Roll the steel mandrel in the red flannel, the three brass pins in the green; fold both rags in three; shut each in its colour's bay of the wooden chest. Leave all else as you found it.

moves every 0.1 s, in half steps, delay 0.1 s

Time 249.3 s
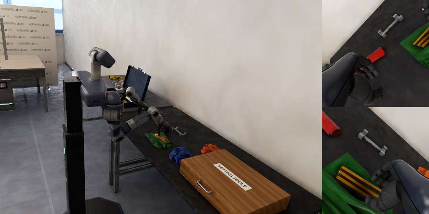C520 R521716696498600504583500556036t515521625i521572625m504571625r488572621l472573609e440700648 L481705748500600500405500469030t515475624i521431625m504431625r488430622l472429609e386680762

R497478449497494497500t500503500i500499500m500499500 L526506453e538504502
R494482452499494499500t500509498i500495499m500497499 L524508455501502499500
R494486452499494499500t499500500i500500501m500500501 L524508452501504499500
R494490452497494500500t500497500e501506493 L524508452
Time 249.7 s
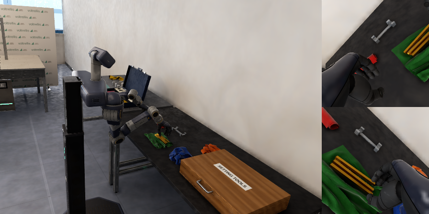C520 R520712686500600502580499560026t515528623i521569625m504570625r488571621l472573609e440702645 L487707738500600500404500471030t515475624i521431625m504431625r488430622l472429609e394681762

R494494452497494500500t500495501e501506493 L521508452499502501500
R490498454496494502500 L521508452497500503500
R487500454497496503500 L521510452497500503500
R485500454499498504500 L520510454499500504500
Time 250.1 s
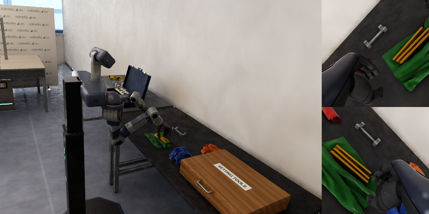C520 R518711676499600499578501563032t515523624i521571626m504571626r488571621l472573609e440704642 L492709728498600499404498472030t515475624i521431625m504431625r488430622l472429609e404682760

R483500456498498506500 L520510454499500504500e546496493
R485500465 L518508462e538496494
R487498475499498501500 L513506474499500501500e527500494
R492498488499498501500 L505504486
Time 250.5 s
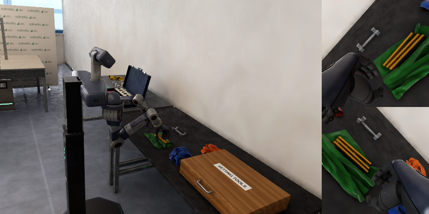C520 R515711668496600498577504564032t515523624i521571626m504571626r488571621l472573609e440706639 L496711720496600498404495472030t515475624i521431625m504431625r488430622l472429609e412682759

R497500495
hold
hold
R496506499500504500500t500501500i500498500m500499500r500498500l501499500 L500506497t500497500i500503500m500503500r500503500l500503500
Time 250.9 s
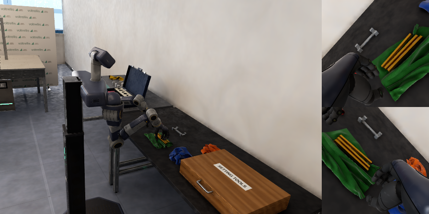C520 R515712668496600498576505564032t515523624i521571626m504571626r488571621l472573609e440706639 L496711719496600497404495472030t515475624i521431625m504431625r488430622l472429609e413682758

R493516499501506499500t500505499i500496499m500498499 L501514496501500499500t500496500i500501500m500501500
R490526496503510497500t500501500i500498500m500499500 L502524494503498497500t500498500i500502500m500502500
R489532498502514494500m500499500 L502532494504498496500t500496500i500502500m500501500
R491534498502514494500i500501500 L501534496502498494500t501490498i500505499m500504499
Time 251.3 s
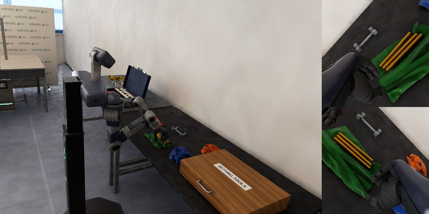C520 R513717668498600499581502558029t515525624i521568626m504569625r488569621l473572609e436710632 L497717719498600499404497471024t515472624i521433625m504433625r488433622l472431609e411685757

R494534498503512497500 L500536497502498494500t500499500i500501500m500501500
R496536499501508499500 L500536497t499503500
R497536497 L500534497e491508495
R499528499 L499526499t499504501
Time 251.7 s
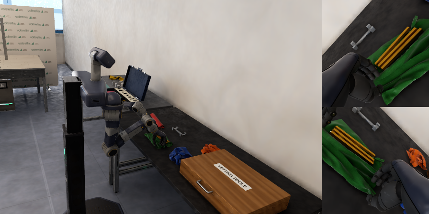C520 R513725668500600500585500553029t515525624i521569625m504569625r488569621l473572609e433713621 L497725718500600500405500470022t515471624i521434625m504434625r488433622l472431609e408688755

R499520499e495502485 L499518499
Re495502493 L499510499
R499502499 L499502499
R500500497
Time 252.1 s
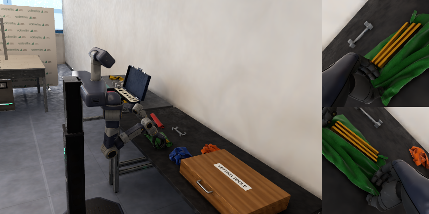C520 R513728668500600500585500553029t515525624i521569625m504569625r488569621l473572609e433713619 L497728719500600500405500470024t515473625i521434625m504434625r488433622l472431609e407689754

hold
hold
Rt500504500i500496500m500496500r500496500l500496500 Lt500495500i500503500m500504500r500505500l501505500
Rt500505500m500495500l500495500 Lt500494500i500504500m500505500l501506500
Ri500496500m500495500r500495500 Lm500505500r500506500
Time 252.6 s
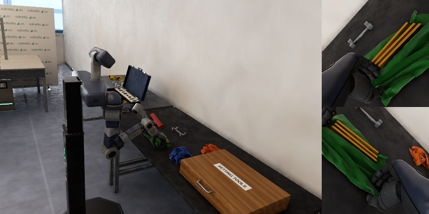C520 R513728668499600500585500553024t515527624i521566625m504566625r488566621l473569609e433713619 L497727719500600500405500470018t515470625i521436625m504437625r488437622l473435609e407689754

Rt500504500i500495500m500495500r500496500l500495500 Lt500495500i500504500m500505500r500506500l500506500
Rt500504500m500495500r500496500l500496500 Lt500495500i500504500m500505500r500506500l500505500
Ri500495500m500495500r500496500l500496500 Lt500495500i500504500m500505500r500506500l500505500
Rt500504500i500495500m500495500r500495500l500496500 Lt500495500i500504500m500505500r500506500l500506500
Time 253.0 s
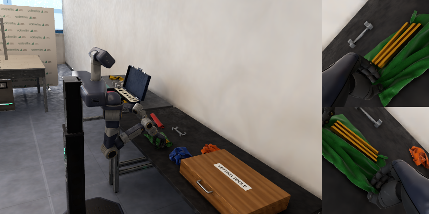C520 R513728668499600500585500553014t515532624i521561625m504560626r488561621l473563609e433713619 L497727719500600500405500470007t515464625i521441625m504443625r488443622l473441609e407689754

Rt500504500i500495500m500495500l500496500 Lt500495500i500504500m500505500r500506500l500506500
Rt500504500i500495500m500494500r500495500l500496500 Lt500495500i500504500m500505500r500506499l500506500
Rt500504500i500495500m500494500r500495500l500496500 Lt500494500i500505500m500505500r500506499l500506500
Rt500504500i500495500m500494500r500495500l500496500 Lt500494500i500505500m500505500
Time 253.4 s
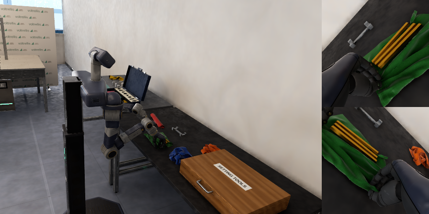C520 R513728668499600500585500553003t515536624i521555626m504553626r488556622l472559609e433713619 L497727719500600500405500470000t515459625i521445625m504449626r488451621l472449610e407689754

Rt500504500i500494500m500494500r500495500l500496500 Lt500495500i500505500m500505500
Rt500505500i500494499m500495499r500495500l500496500 Lt500495499i500506499
Rt500506499i500494498m500496499r500495500l500495500 Lm500502499
Rt500506500i500496499m500498499r500496500l500495500 Lt501488497i500505498m500504498
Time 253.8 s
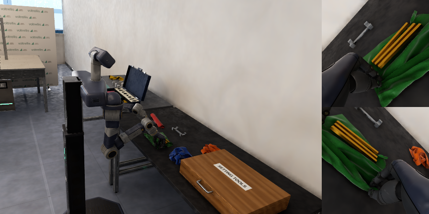C520 R513728668500600500585500553000t515537625i521552626m504550626r488550622l472554609e433713619 L497727719500600500405500470000t515458626i521449626m504451627r488453621l472451610e407689754

Rt500510497i499494498m500496498l500495500 Lt502482494i499508497m500505497
Rt501517494i499490497m501494497 Lt502477492i499510496m501506497
Rt502522491i498487495m501492496
hold
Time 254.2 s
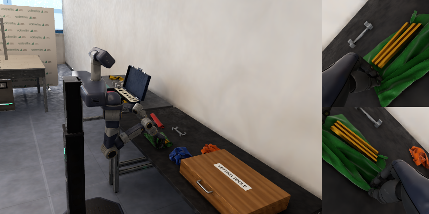C520 R513728668499600500585500553000t515538625i522551626m504549626r488547622l472549609e433713619 L497727719500600500405500470000t514454625i522447626m504451626r488453621l472451610e407689754

hold
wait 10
R497488497503498497500 L497490497501502499500
R494478498502496494500 L494480498
R493476496501494496500 L493476496503502497500
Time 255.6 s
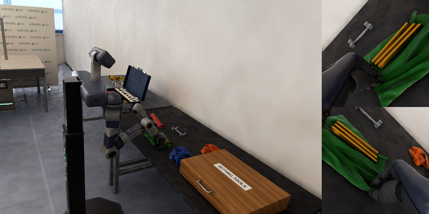C520 R512726668501600501584499554000t514538625i521551626m504549626r488547622l472549609e433714618 L497726718501600500404501471000t515453625i522447626m504451626r488453621l472451610e407689755

R491478495501494496500 L493480496502502494500
R488482495502494494500 L491482495
R487486494502494494500 L488484492501500496500
R485488490504494496500 L485486490504500496500t500503500i499502499m500498499r500496500l500496500
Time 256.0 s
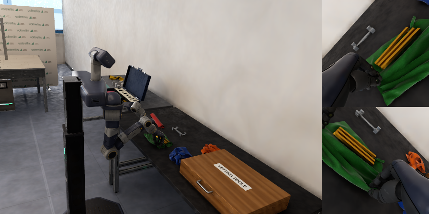C520 R511722667505600502581495558000t514538625i521551626m504549626r488547622l472549609e433714614 L496722718504600502404504472000t515453625i522447626m504451626r488453621l472451610e405689755

R482490490504492496500 L481486488505500494500
R479492487502492494500 L478488486504500493500i499503499
R479494487502492494500 L478492486
R487496491 L487494491501500499500t501497499i500504499m500501500
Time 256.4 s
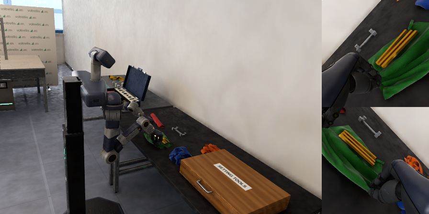C520 R507720665509599505577490562000t514538625i521551626m504549626r488547622l472549609e435715602 L492719715508600504404509472000t514457625i521447626m504449625r488449621l472447610e402690754

hold
L499500499
Lt501497499
Lt501498499
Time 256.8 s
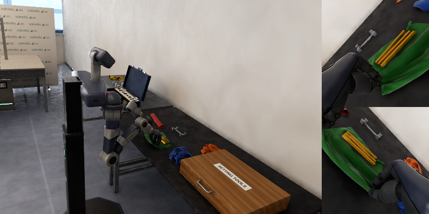C520 R506720665510599505577489563000t514538625i521551626m504549626r488547622l472549609e436715601 L491719715509600505405510472000t515457625i522448626m504450626r488449621l472447610e402690754

hold
Lt501497499
Lt500497499i499502499
hold
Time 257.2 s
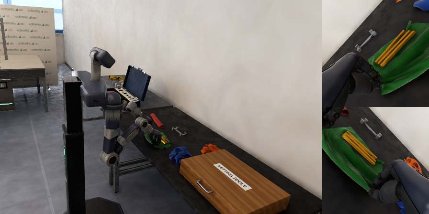C520 R506720665510599505577489563000t514538625i521551626m504549626r488547622l472549609e436715601 L491719715509600505404510472000t515458625i522449626m504450626r488449621l472447610e402690754

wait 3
Lt501496498
hold
hold
Lt501496499i500503499m500501499
Lt501495499
R497498497 L497496500t501498500i500501500m500498500r500498501l500498500
R494498495 L496494499499502501500t500508501i500491501m500493501r500491501l498491500e503490508
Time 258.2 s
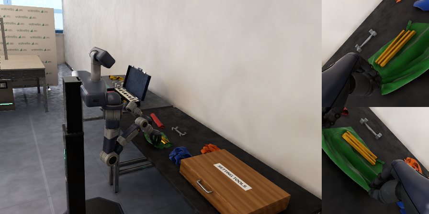C520 R506720665510599505577489563000t514538625i521551626m504549626r488547622l472549609e436715601 L491719715509600505404510472000t514457624i521448626m504450625r488449621l472447610e402690754

R488500492 L494490500497502503500t500518500i501485501m500482501r500481501l500482500
R484500488 L494484500498500506500t500521500i501483500m500485500r500485500l500485500
R484498485 L493484499496500507500t500515499i500485500m500489499l501490500
R484500485 L493486499496502507500t501506500i499493499m500493500r500494499l501494499
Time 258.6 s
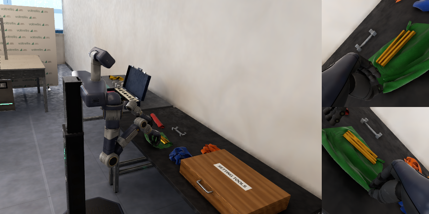C520 R504720663510599505577489563000t514538625i521551626m504549626r488547622l472549609e438715593 L490716715505600503404506472026t514474625i522433627m504434626r488432622l472431610e404688756

R482500487499500501500e515494462 L493486499496502507500m500495500
R484498488 L494488498498502506500r500497500
R485500487 L497490497499502504500l500499500
R486502485 L496490499499500504500
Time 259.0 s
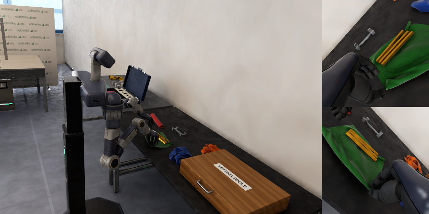C520 R501720660509599505577490563000t514538625i521551626m504549626r488547622l472549609e441713585 L488714715501600500403501474034t515478625i521429626m504429625r488428622l472426609e405686757

R485506487 L494490498
R485508487 L496492496499500501500
R485508487 L497494497499500501500
R485510487 L497494497499500501500
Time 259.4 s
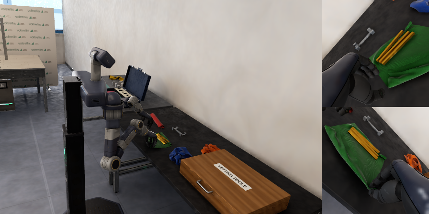C520 R498721658509599505577490563000t514538625i521551626m504549626r488547622l472549609e442710576 L488712715499600499404498474034t515477625i521429626m504429625r488428622l472426609e406685757

R488510487 L497494497499500501500
R491508489
R493506493
hold
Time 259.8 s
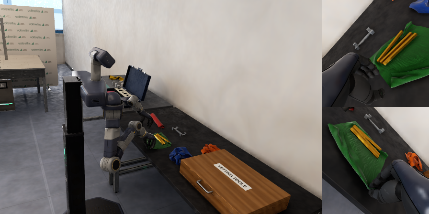C520 R496723655509599505577490563000t514538625i521551626m504549626r488547622l472549609e443708570 L488711714498600498404497474034t515477625i521429626m504429625r488428622l472426609e407685757

hold
hold
hold
L501502493
L505506486500502500500
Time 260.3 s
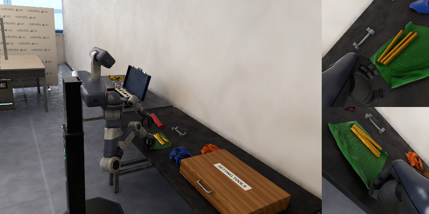C520 R495723655509599505577490563000t514538625i521551626m504549626r488547622l472549609e443708570 L488712714498600498404497474034t515477625i521429626m504429625r488428622l472426609e407685757

L510512480500504500500
L514516475501506499500
L514520475501506499500
L511520478501504499500
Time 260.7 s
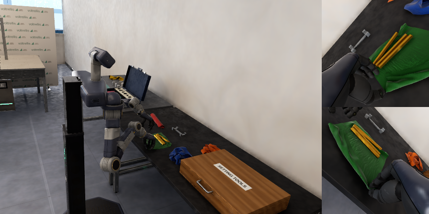C520 R495723655509599505577490563000t514538625i521551626m504549626r488547622l472549609e443708570 L491715709498600499403498478034t515477625i521429626m504429625r488428622l472426609e411687755

L507522483501504499500
L505522486501506499500
L504522490500506497500e496502499
L501524493
